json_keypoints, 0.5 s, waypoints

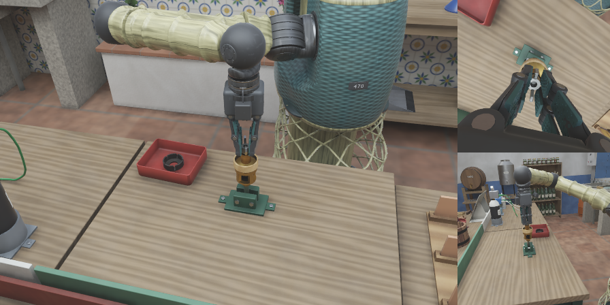R 588 -383 192, -1 0 -100, 13 99 0, 16. Camera 1334 -430 754, -79 1 -62, 5 100 -4
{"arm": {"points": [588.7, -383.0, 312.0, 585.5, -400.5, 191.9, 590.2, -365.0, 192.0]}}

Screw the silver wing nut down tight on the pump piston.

{"arm": {"points": [589.0, -382.7, 311.7, 579.4, -386.6, 191.7, 597.5, -378.3, 191.7]}}
